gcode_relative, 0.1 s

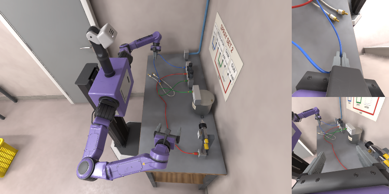R 436 -286 330, 16 89 -42, 99 -16 5, 94. L 235 620 87, -12 -41 -91, -95 30 0, 6. Base. Camera 460 -667 1080, -19 60 -77, 98 15 -12

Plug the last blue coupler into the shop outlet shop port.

T2 G91 G1 X10.4 Y4.0 Z11.6 A1.4 B-0.4 C-3.2 S0.5
